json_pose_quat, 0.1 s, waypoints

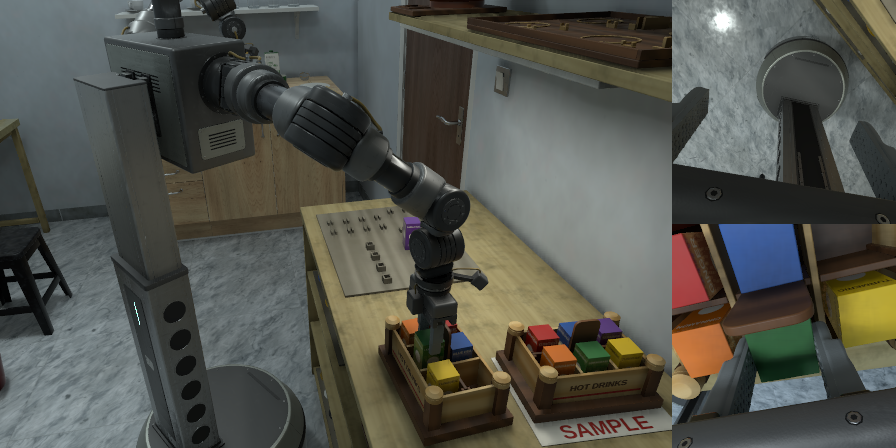R 118 -723 132, 0 0 -100, -49 -87 0, 42. L 339 190 417, 0 0 -100, 0 -100 0, 110. Base. Camera -519 -1152 770, 61 65 -46, 72 -69 -2
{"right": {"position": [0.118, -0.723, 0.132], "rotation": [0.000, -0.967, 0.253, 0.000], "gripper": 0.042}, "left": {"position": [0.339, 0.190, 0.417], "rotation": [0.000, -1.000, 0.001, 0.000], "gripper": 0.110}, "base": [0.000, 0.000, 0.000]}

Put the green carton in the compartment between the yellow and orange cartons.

{"right": {"position": [0.118, -0.723, 0.110], "rotation": [0.000, -0.966, 0.258, 0.000], "gripper": 0.033}, "left": {"position": [0.338, 0.190, 0.416], "rotation": [0.000, -1.000, 0.007, 0.000]}}
